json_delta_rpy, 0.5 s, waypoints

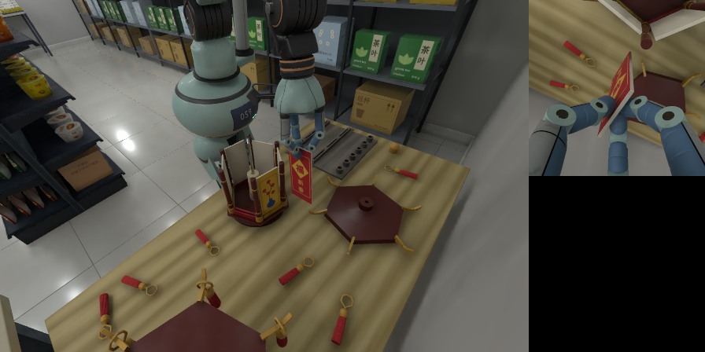R 457 -240 246, 15 -12 -98, 22 97 -9, 0, tips 0 -10 147, 6 5 146, -5 5 145. Base. Camera 649 -595 562, -47 55 -69, 81 58 -8

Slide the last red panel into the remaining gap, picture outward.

{"arm": {"position": {"x": -62.2, "y": -96.4, "z": -6.9}, "rotation": {"roll": -1.8, "pitch": 5.7, "yaw": 17.7}, "thumb": {"thumb_x": 0.0, "thumb_y": 13.2, "thumb_z": -7.4}, "index": {"index_x": -14.3, "index_y": -9.8, "index_z": -9.9}, "middle": {"middle_x": 13.9, "middle_y": -10.0, "middle_z": -9.8}}, "base": {"forward": 0.2, "left": 0.0, "turn_left": 0.0}}
